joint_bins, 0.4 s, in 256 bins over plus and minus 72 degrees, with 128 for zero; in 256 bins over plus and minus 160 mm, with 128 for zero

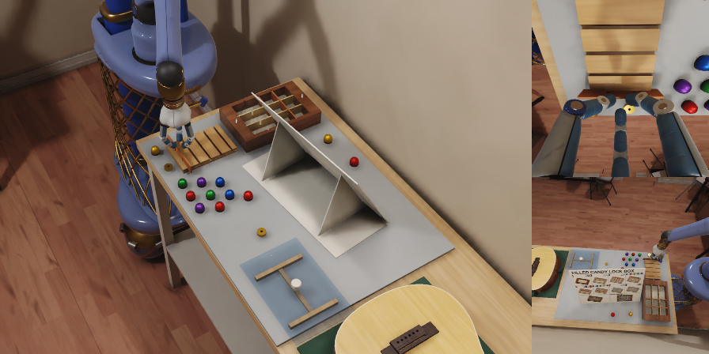R joints 0 28 -20 119 16 36 0, 438 -118 80, 0 0 -100, 85 -52 0, 17, tips 0 -16 146, 15 9 147, -14 9 147. Torso joints 532. Base. Camera 1756 -648 1441, -57 36 -73, 53 85 0

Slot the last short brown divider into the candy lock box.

129 130 129 128 129 126 126 30 128 128 128 128 128 128 128 128 128 128 128 128 128
